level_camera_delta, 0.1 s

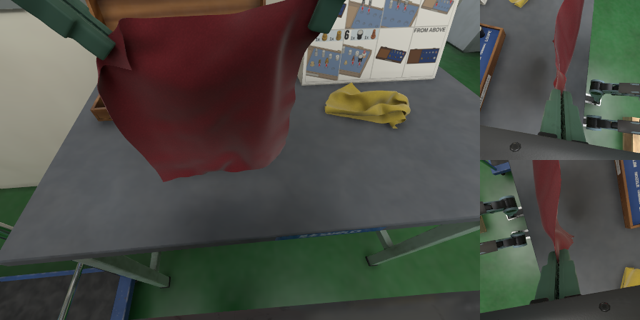R 77 69 223, -20 98 -1, -7 0 100, 2. L -134 84 206, 62 79 4, 6 0 -100, 2. Base. Head -4 53. Camera 354, 0 80 60, 100 0 0

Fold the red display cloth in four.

R500500500500500500498 L500500500500500500501 B500500500
